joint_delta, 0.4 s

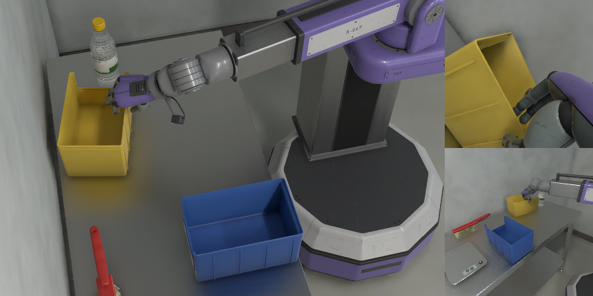R joints 75 92 134 -42 -55 26, 133 -733 119, -42 -15 -89, -6 -98 19, 23, tips 15 29 122, 21 67 123, 4 66 123, -12 66 120, -28 69 108. Torso joints 567. Camera 1300 -773 1450, -59 14 -79, 23 97 0

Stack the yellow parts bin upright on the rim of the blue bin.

R500465500484526529486t501513497i499492499m500494499r500496500l500496500
